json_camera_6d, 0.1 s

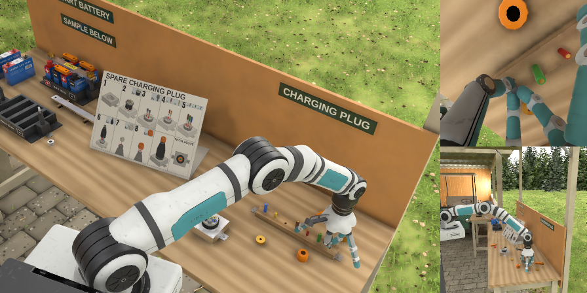R 343 294 1464, -6 76 65, 60 -49 63, 7, tips 0 -11 147, 102 -33 137, 7 9 147, -7 9 147, -102 -34 138. Base. Camera 1207, 5 -76 -65
{"arm": {"position": [0.343, 0.294, 1.464], "rotation": [-0.795, -0.427, 0.430, 0.603, -0.491, 0.629], "gripper": 0.007, "thumb": [0.000, -0.011, 0.147], "index": [0.102, -0.033, 0.137], "middle": [0.007, 0.009, 0.147], "ring": [-0.007, 0.009, 0.147], "little": [-0.102, -0.034, 0.138]}, "base": [0.000, 0.000, 0.000]}

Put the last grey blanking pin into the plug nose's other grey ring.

{"arm": {"position": [0.327, 0.272, 1.447], "rotation": [-0.801, -0.423, 0.424, 0.596, -0.494, 0.633], "gripper": 0.000, "thumb": [0.000, -0.004, 0.143], "index": [0.096, -0.031, 0.141], "middle": [0.002, 0.003, 0.143], "ring": [-0.003, 0.004, 0.144], "little": [-0.097, -0.032, 0.142]}, "base": [0.000, 0.000, 0.000]}
